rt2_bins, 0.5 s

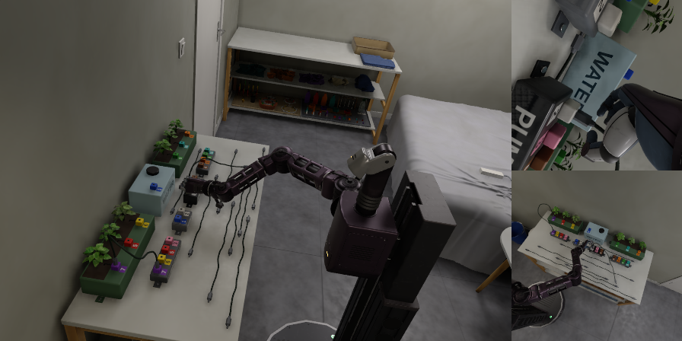R 670 -356 96, 48 -83 -26, 87 50 1, 14, tips 14 20 91, 14 58 92, 5 37 61, -8 34 55, -18 33 48. Base. Camera 352 900 1075, 3 -82 -57, -99 -12 12

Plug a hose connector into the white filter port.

0 114 147 138 136 132 120 210 128 128 128 128 128 128 128 128 128 128 128 128 128 128 129 128 128 128
